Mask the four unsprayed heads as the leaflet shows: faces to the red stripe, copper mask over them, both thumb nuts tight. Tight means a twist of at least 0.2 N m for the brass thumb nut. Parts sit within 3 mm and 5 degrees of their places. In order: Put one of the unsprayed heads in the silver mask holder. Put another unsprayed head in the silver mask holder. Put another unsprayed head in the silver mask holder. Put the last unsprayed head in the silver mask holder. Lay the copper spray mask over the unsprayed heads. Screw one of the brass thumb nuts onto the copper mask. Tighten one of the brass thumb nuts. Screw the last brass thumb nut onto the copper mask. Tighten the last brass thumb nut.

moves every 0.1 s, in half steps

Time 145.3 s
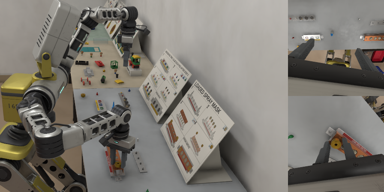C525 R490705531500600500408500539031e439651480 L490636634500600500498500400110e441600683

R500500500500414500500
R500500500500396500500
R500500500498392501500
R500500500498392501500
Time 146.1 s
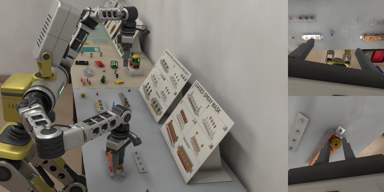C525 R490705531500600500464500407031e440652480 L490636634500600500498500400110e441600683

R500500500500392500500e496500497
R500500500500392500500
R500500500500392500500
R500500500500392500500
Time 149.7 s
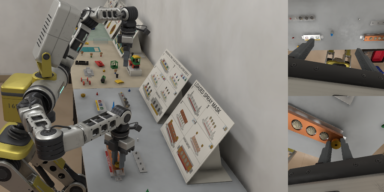C525 R490706531500600500572500431024e440653480 L490636634500600500498500400110e441600683

R500498500500606500500
R500498500500608500500
R500498500500608500500
R500498500500608500500e497492499
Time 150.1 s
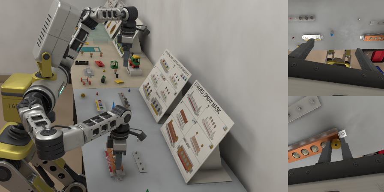C525 R490706531500600500499500400024e440653480 L490636634500600500498500400110e441600683

R500498500500608500500
R498498501500608500500
R498498501500608500500
R498498501500608500500
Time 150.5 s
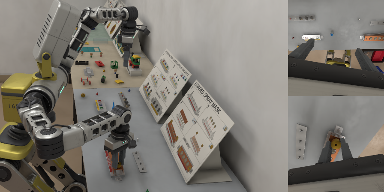C525 R490706531500600500426500433024e439652480 L490636634500600500498500400110e441600683

R500498500500608500500e497492499
R500498500500606500500
R500498500500606500500
R501498502500608500500
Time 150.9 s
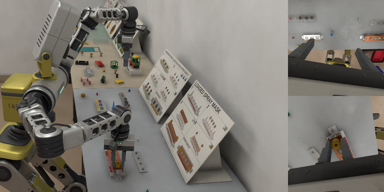C525 R490706531500600500400500508024e439651480 L490636634500600500498500400110e441600683

R501498502500602500500
R501498502500562500500
R500498500500520500500
hold
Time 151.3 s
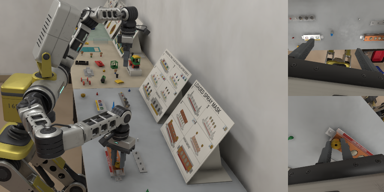C525 R490706531500600500411500545024e439652480 L490636634500600500498500400110e441600683

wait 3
R501496502
hold
hold
R501496502499500498510
R501496502499494498507
R500498500500456500500e497494499
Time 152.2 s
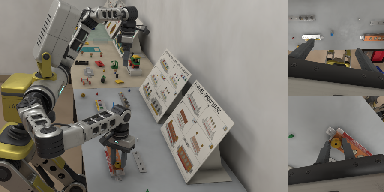C525 R491705531501600500408501539031e439651480 L490636634500600500498500400110e441600683

R499502498501414502500
R499502498498396501500
R498502501498392501500
R500500500500392500500
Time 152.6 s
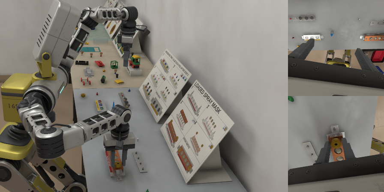C525 R490705531500600500407500462031e440652480 L490636634500600500498500400110e441600683

R500500500500392500500e500500500
R500500500500392500500
R500500500500392500500
R500500500500394500500e501498502
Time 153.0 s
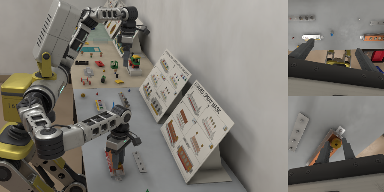C525 R490705531500600500465500406031e439652480 L490636634500600500498500400110e441599683

R500500500500394500500
R500500500500392500500
R499500498500392500500
R500500500500392500500
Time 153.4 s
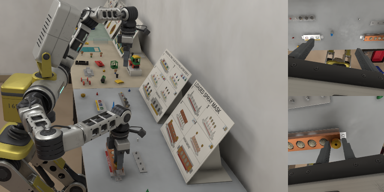C525 R490705531500600500545500411031e439653480 L490636634500600500498500400110e441600683

R500500500498392501500e504498503
R500500500500392500500
R500500500500392500500
R500500500500394500500
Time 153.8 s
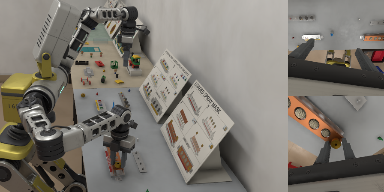C525 R490705531500600500596500472031e439653480 L490636634500600500498500400110e441600683

R500500500500394500500e500500500
R500500500500392500500
R500500500500392500500
R500500500498392501500
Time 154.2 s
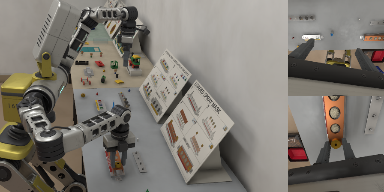C525 R490705531500600500586500551031e439654480 L490636634500600500498500400110e441599683

R500500500498392501500e504498503
R500500500500392500500
R500500500500394500500
R500500500500394500500
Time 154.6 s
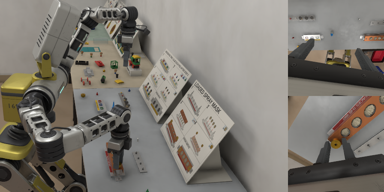C525 R490705531500600500521500598031e440654480 L490636634500600500498500400110e441600683

R500500500500392500500e501496502
R500500500498392501500
R500500500500400500500
R500500500500438500500
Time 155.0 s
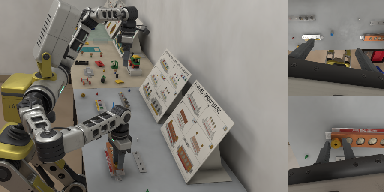C525 R490705531500600500448500586031e440655480 L490636634500600500498500400110e441600683

R500500500500486500469
R500500500500542500500
R500500500500588500500
R500500500500606500500e501492502
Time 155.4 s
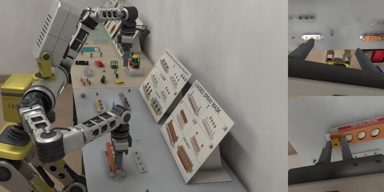C525 R490705531500600500486500599025e440655480 L490636634500600500498500400110e441600683

R500500500500608500500
R500500500500608500500
R500500500500606500500
R500500500500606500500
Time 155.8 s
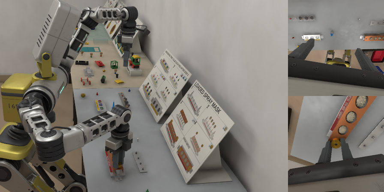C525 R490705531500600500563500578024e440654480 L490636634500600500498500400110e441600683

R500500500500608500500
R500500500500608500500e501492502
R501500502500608500500
R501500502500608500500
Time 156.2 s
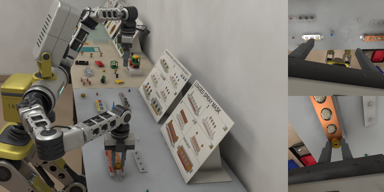C525 R490705531500600500600500506024e440653480 L490636634500600500498500400110e441600683

R501500502500608500500
R501500502499608498500
R501500502499608498500e496496497
R501500502501606497500
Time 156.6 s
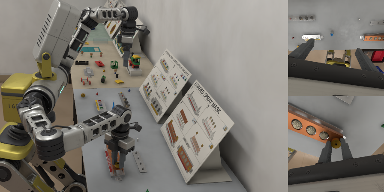C525 R490705531500600500572500431025e440653480 L490636634500600500498500400110e441600683

R501500502501606497500
R501500502500608500500e500496500
R501500502500608500500
R501500502499608498500
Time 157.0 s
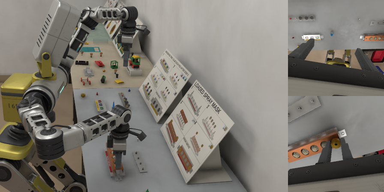C525 R490705531500600500499500400024e440653480 L490636634500600500498500400110e441600683

R500500500499608498500e497494499
R500500500500608500500
R500500500500608500500
R500500500500608500500
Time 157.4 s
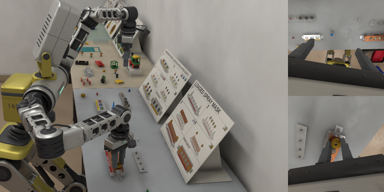C525 R490706531500600500426500433024e439652480 L490636634500600500498500400110e441600683

R500500500500606500500e501494502
R500500500500606500500
R500500500500608500500
R500500500499608498500
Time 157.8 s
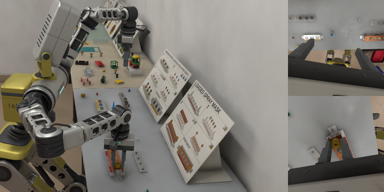C525 R490706531500600500400500508024e439651480 L490636634500600500498500400110e441600683

R500500500499600498500
R500500500500562500500e501494502
R500500500500522500500
hold
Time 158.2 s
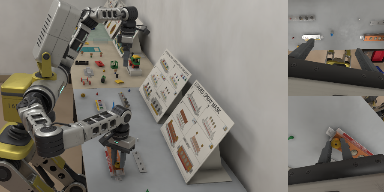C525 R490706531500600500411500545024e439651480 L490636634500600500498500400110e441599683

hold
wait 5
R500502500500500500510
R500502500500492500507
R500502500500454500500
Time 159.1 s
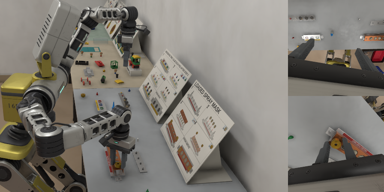C525 R490706531500600500410500543032e439651480 L490636634500600500498500400110e441599683

R500500500500414500500
R500500500500396500500
R500500500500394500500e496500497
R500500500500392500500
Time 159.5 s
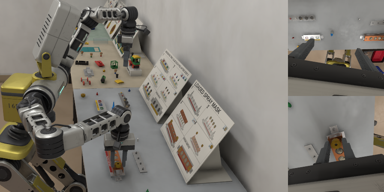C525 R490706531500600500404500472031e439652480 L490636634500600500498500400110e441600683

R500498500500392500500
R500500500500392500500
R500502500500392500500e500500500
R500500500500392500500
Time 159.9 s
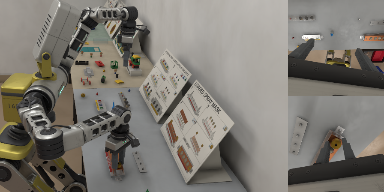C525 R490706531500600500456500410031e439652480 L490636634500600500498500400110e441600683

R500498500500394500500
R500500500500394500500
R500500500500392500500e501496502
R500500500500392500500
